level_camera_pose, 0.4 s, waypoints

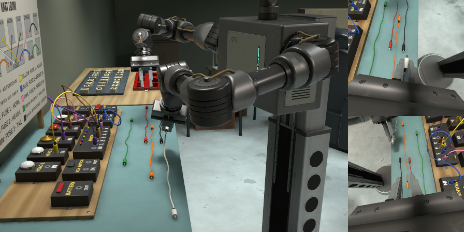R -109 356 1538, 10 77 -63, -99 0 -15, 23. L -27 448 1301, -10 76 64, 98 18 -6, 12. Base. Camera 536, 0 30 95, 100 1 0
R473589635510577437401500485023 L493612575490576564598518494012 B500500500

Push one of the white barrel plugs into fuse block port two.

L491596590473574562579554470000
